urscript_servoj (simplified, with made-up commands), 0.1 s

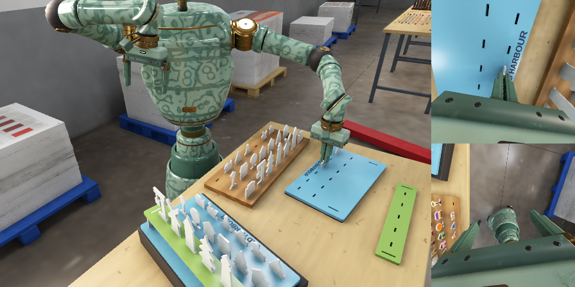R joints 124 24 -96 101 -112 122 -130, 438 -105 312, 2 -16 -99, -28 -95 15, 110. L joints 65 65 -67 81 108 -97 -3, 486 474 44, -1 0 -100, -72 -70 0, 3. Torso joints 320. Base. Camera 1323 88 627, -86 1 -52, 3 100 -3
right: servoj([2.1611, 0.4259, -1.6832, 1.7706, -1.9506, 2.1341, -2.2765])
right: rq_move(0)
left: servoj([1.1392, 1.1391, -1.1773, 1.4074, 1.8834, -1.6949, -0.0467])
left: rq_move(248)
set_torso([0.320])
set_base([0.000, 0.000, 0.0000])

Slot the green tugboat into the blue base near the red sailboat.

left: servoj([1.1330, 1.1350, -1.1774, 1.4007, 1.8767, -1.6847, -0.0535])
left: rq_move(255)
set_base([0.000, 0.000, -0.0004])
